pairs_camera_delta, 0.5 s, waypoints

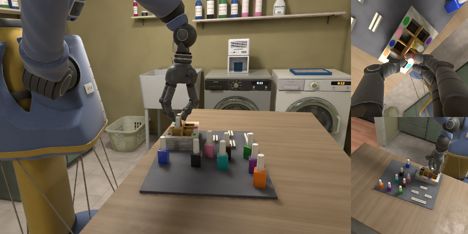R 10 -8 907, -8 97 24, -90 3 -43, 18, tips 0 -21 176, 15 20 178, -15 19 178. Base. Camera 348, -3 -96 -29

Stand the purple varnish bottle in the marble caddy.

position x=+5 y=-36 z=-21 rotation rx=-0.3 ry=-0.2 rz=+0.6 grip=+4 thumb thumb_x=+0 thumb_y=-2 thumb_z=+1 index index_x=+0 index_y=+2 index_z=+0 middle middle_x=+0 middle_y=+2 middle_z=+1 | base forward=+0 left=+1 turn_left=+0.0
